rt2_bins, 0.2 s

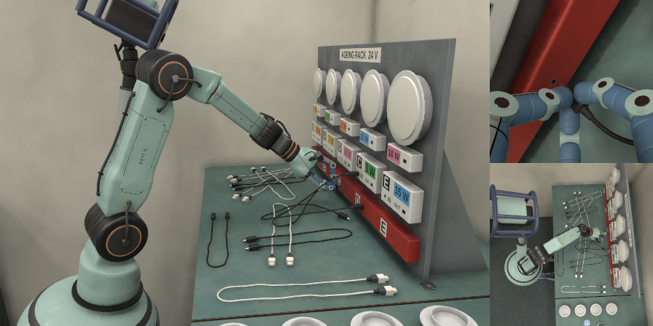R 562 198 867, 76 -3 -65, -65 1 -76, 5, tips 0 -7 142, 11 5 144, -11 5 144. Base. Camera 248 -820 1252, 6 96 -29, 100 -7 -4

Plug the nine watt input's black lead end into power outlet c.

0 129 130 128 130 130 128 251 128 127 129 128 128 128 128 129 129 128 128 128
